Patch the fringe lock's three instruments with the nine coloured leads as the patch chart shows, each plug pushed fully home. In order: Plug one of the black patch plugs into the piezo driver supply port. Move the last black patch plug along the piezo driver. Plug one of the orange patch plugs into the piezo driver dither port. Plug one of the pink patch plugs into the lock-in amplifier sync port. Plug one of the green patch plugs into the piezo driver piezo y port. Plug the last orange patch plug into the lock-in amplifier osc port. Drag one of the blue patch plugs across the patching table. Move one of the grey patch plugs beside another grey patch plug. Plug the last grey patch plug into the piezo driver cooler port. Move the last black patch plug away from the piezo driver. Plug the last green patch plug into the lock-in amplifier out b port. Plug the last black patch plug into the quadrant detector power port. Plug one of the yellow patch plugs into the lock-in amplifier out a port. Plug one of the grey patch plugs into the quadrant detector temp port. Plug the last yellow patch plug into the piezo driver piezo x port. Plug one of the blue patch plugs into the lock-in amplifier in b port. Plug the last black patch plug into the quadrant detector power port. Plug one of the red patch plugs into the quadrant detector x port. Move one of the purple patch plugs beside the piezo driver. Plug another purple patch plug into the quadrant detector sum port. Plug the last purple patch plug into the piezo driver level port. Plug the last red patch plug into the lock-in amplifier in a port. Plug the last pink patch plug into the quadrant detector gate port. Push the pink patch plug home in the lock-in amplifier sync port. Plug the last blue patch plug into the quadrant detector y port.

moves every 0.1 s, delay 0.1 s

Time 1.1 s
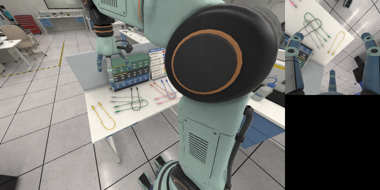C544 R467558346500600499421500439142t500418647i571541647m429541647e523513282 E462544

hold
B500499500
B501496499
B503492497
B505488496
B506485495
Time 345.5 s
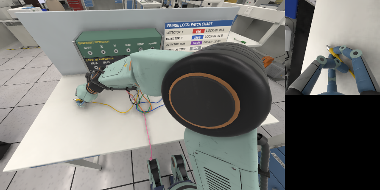C549 R414600329424564508564577493020t500529608i511505645m489505645e523523274 E491549

R500490500
R502487499500501501500
R508476496500507505500
R514466492500514508500
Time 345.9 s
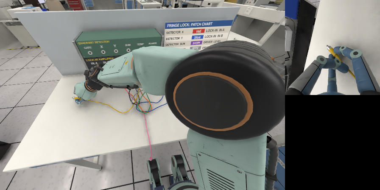C549 R415594329422562512561579490020t500529608i511505645m489505645e526520271 E491549

R523467487500522509500
R527475485500527509500
R523485489500523506500
R514497496500513501500
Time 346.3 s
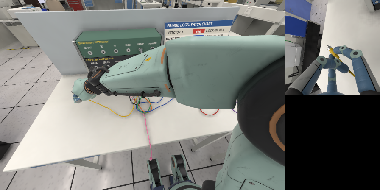C549 R424582325423553536546585473020t500529608i511505645m489505645e539512259 E491549

hold
hold
hold
hold
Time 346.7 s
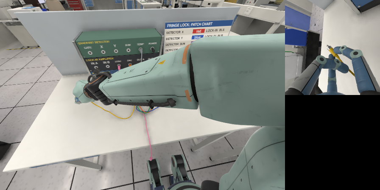C549 R426582325426553542544585470020t500529608i511505645m489505645e540512258 E491549

hold
hold
R505500501499505500500
R510499502499510501500
R514499502499513501500
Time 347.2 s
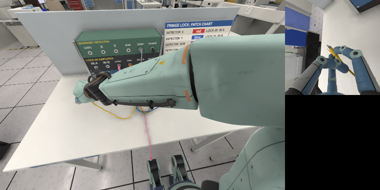C549 R428582325428553545542585468020t500529608i511505645m489505645e541511257 E491549

R516499504500516501500
R519499505499520500500
R521499505499522499500
R522500505498523497500
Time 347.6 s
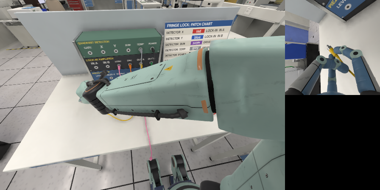C549 R436582327441553561531585457020t500529608i511505645m489505645e543510255 E491549

R522500506497524496500
R521499506495524496500
R521499507494524495500
R519499506494522494500
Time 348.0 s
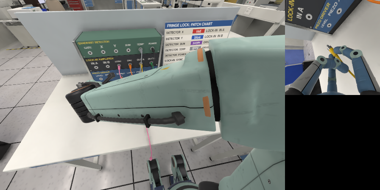C549 R446581330468559574518581444020t500529608i511505645m489505645e541511256 E491549

R516501507494519495500
R510507516496512497500
R504513528
R502516533
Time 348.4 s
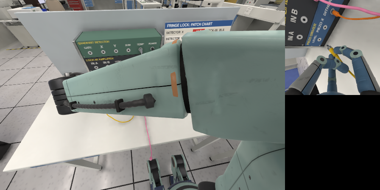C549 R452583336488565575509576436020t500529608i511505645m489505645e535513259 E491549

R502515532
R501512526501500500500
R501509518
R501504509
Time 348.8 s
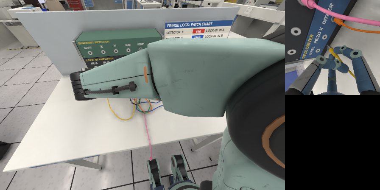C549 R453590349489565575509576436020t500529608i511505645m489505645e531515263 E491549

hold
hold
hold
hold
R500500503496500499500
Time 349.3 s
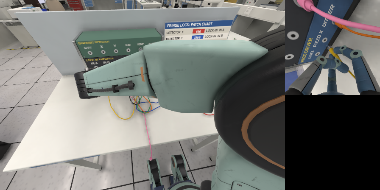C549 R453590350489565575509576436020t500529608i511505645m489505645e530515263 E491549

R500499507492499498500
R501500510492499498500
R501499511494499499500
R499499508497499500500
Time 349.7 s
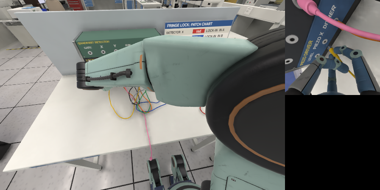C549 R453590353490572569512569429020t500529608i511505645m489505645e529517265 E491549

R499500505
R499500504
R500500504
R500500504
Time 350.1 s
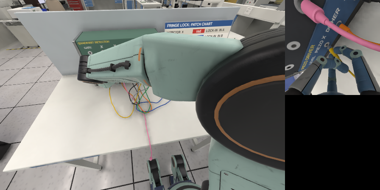C549 R453590355489573567512568428020t500529608i511506645m489505645e528517266 E491549

R499500505
hold
hold
hold
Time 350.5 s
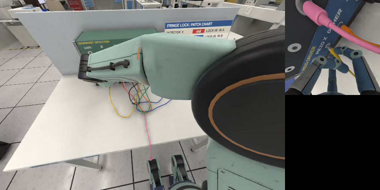C549 R453590356489573567512568428021t500529608i511507645m488506645e528518267 E491549

Ri485490490m516491490
hold
Rm516492490
Ri485495492m516496492
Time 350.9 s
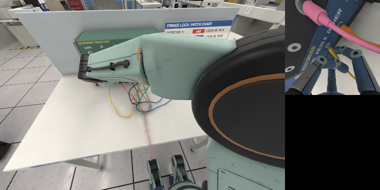C549 R453590356489573567512568428019t500529608i511504643m489502644e528518267 E491549

hold
R500500503
hold
hold
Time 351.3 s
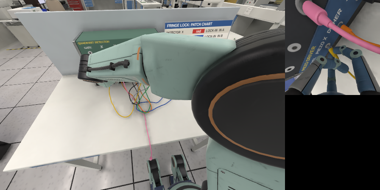C549 R453590356489573567512568428019t500529608i511504643m488503644e528518267 E491549

hold
R501499503
R502499503
R502499506
R501500508
R500500509
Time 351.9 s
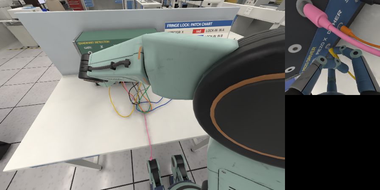C549 R453590357489573567512568428019t500529608i511504644m489504644e528518267 E491549

R499500509
R499501509
R500502508
hold
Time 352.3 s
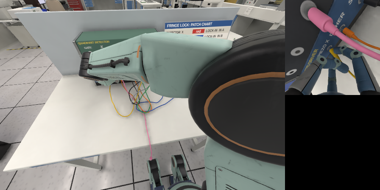C549 R453590358489573567512568428020t500529608i511506644m489505644e527518268 E491549

hold
hold
hold
Ri502501498m499501499
Ri508504499m492504499
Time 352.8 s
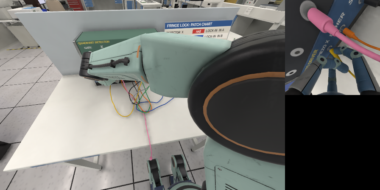C549 R453590359489573567512568428022t500529608i512507643m487506645e527518268 E491549

Ri508504499m492504499
Ri508504499m492504499
Ri503502501m497502500
Ri499500503m502500502
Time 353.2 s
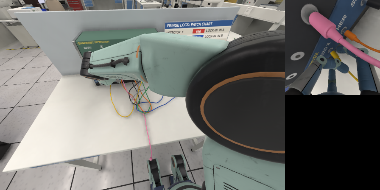C549 R453590360489573567512568428033t500529608i519510642m480510643e527518268 E491549

Ri495498502m505499502
Ri496498502m505498502
Ri497499501m503499501
Ri499500502
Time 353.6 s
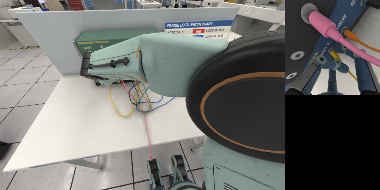C549 R453590360489573567512568428027t500529608i515509645m484509646e527518268 E491549

hold
hold
R501495491
R502491481
R502488475
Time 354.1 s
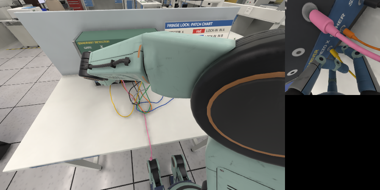C549 R454587354489573568512568428027t500529608i515509647m484509646e529517266 E491549

R501488473
R500488473499500500500
R499488472
R499488471
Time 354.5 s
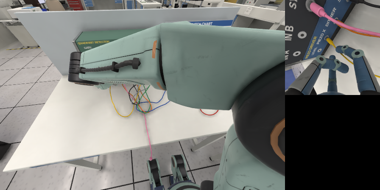C549 R454582344489573567512568428027t500529608i515509647m484509646e534513260 E491549

R500488473
R500489476
R500491480
R499495488
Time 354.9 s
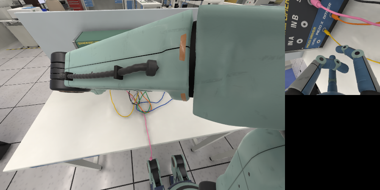C549 R454578333489573567512568428027t500529608i515509647m484509646e538511257 E491549

hold
R500500500
hold
R502500499
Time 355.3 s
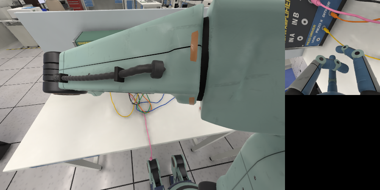C549 R454577332489573567512568428027t500529608i515509647m484509646e539511257 E491549

R509500494500503500500
R519500489500507500500
R535501490500513499500
R548502495499518499500
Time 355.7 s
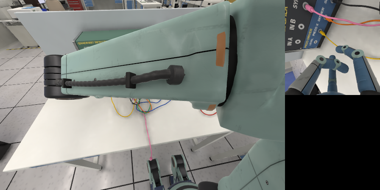C549 R462577329496573568505568427027t500529608i515509647m484509646e543510254 E491549

R555502498499521499500
R557502499500522499500
R558502500501523498500
R557501500501523498500
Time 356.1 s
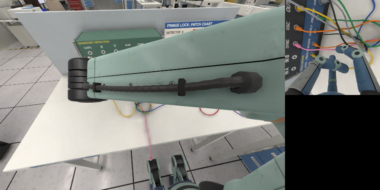C549 R487578328518573566482568429027t500529608i515509647m484509646e552509251 E491549

R557501500501522498500
R558502500502522498500
R559502500503523497500
R558502501504523497500
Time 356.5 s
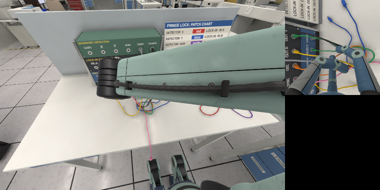C549 R513579328540570559462571441027t500529608i515509647m485509646e558508246 E491549

R557503501504522497500
R555505501504521497500
R543515505503516497500
R528526511502511498500i501500500
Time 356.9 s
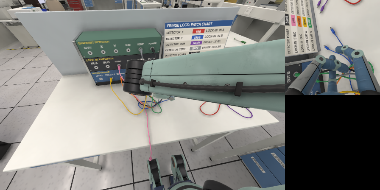C549 R537584329559565548449576459027t500529608i514509647m484509646e558507243 E491549

R512529515501506499500
R502524516
R499514510
R499505503
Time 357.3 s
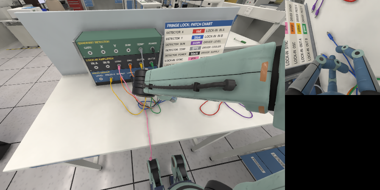C549 R539592334561565546448576461027t500529608i515509647m484509646e552508249 E491549

hold
hold
hold
hold
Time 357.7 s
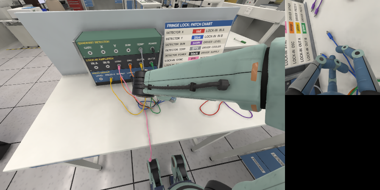C549 R539592334561565546448576461027t500529608i515509647m484509646e551508249 E491549

hold
R508498509498504502500
R515497518496509505500
R518498520496510506500
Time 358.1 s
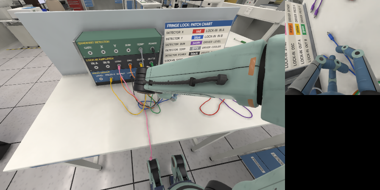C549 R542592338561568540443573462027t500529608i515509647m485509646e550509251 E491549

R516498517497508505500
R509498510499504503500
hold
R500499500500500500500
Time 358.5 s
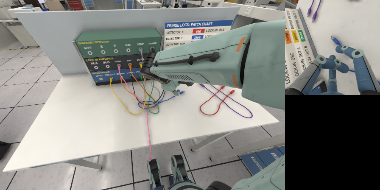C549 R546591342560572534437569465027t500529608i515509647m485509646e549509253 E491549

hold
hold
hold
hold
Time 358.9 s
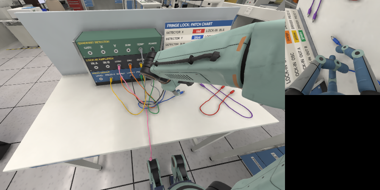C549 R546591342560572534437569465027t500529608i515509647m485509646e549509253 E491549

R502501500
R507506501502501497500
R513512501503502495500
R516518501503501494500
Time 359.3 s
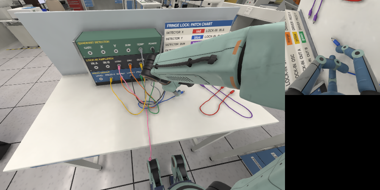C549 R549593342563569534439572467027t500529608i515509647m485509646e548510254 E491549

R517521501503501494500
R513520501
R507517501501500498500
R503510500
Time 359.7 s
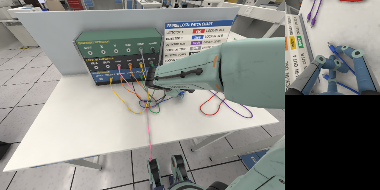C549 R554601343568565535443576470025t500529608i515506646m485507645e546511258 E491549

Rm500503502
Ri501508503m500507503
Ri502511504m501510504
Ri502514504m501514504
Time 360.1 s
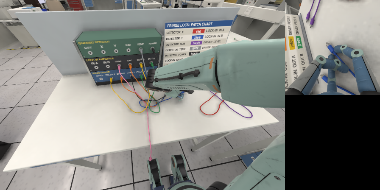C549 R554601343568564536443576470024t500529608i514505646m485505646e546511258 E491549

Ri503517504m501517503
R502506500i504519504m499518503
hold
hold
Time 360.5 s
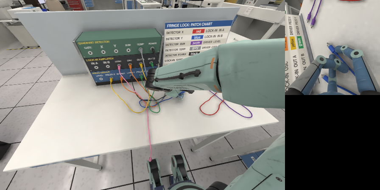C549 R554600343568564536443577470025t500529608i514508647m486508647e546511258 E491549

R501503500
R502497500
R505497501
R508500503i501494498m498495497
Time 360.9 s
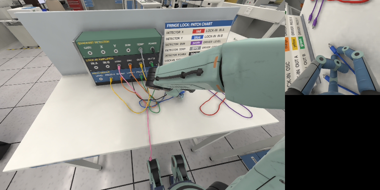C549 R556598344568564536443577470032t500529608i513517648m486516649e547511257 E491549

R507505503i503486496m495488497
R504510502m495486497
R501509500i501494498m499494499
R501507500i499503501m502502500
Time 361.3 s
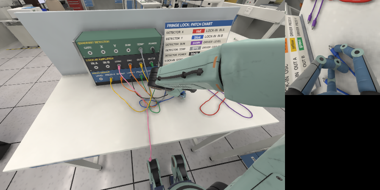C549 R557601344568564536443577470027t500529608i516503645m482503646e546511258 E491549

R501504500i499505502m503505501
Ri499507502m504510501
Ri498512503m505514502
R500501500500500500500i498516503m504515503
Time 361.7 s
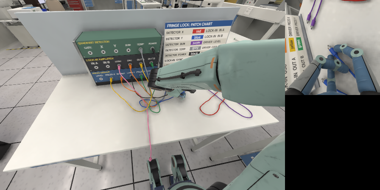C549 R557601345568564536443577470025t500529608i516504646m485504645e546511258 E491549

R500501500i499517504m502516504
R500503500i500517503m500517503
Ri501518503m498517503
hold
